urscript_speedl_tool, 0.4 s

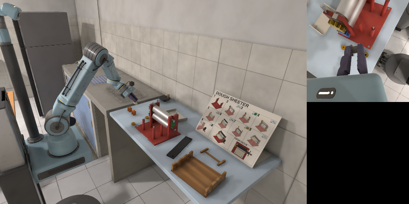R -119 560 1181, 72 65 -27, -34 -1 -94, 14. Base. Camera 752, 0 44 90, 100 -1 0

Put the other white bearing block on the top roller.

speedl(in_tool([0.204, 0.065, 0.136, 0.64, -0.03, -0.55]), a=5)
rq_move(230)
set_base([0.000, 0.000, 0.000])
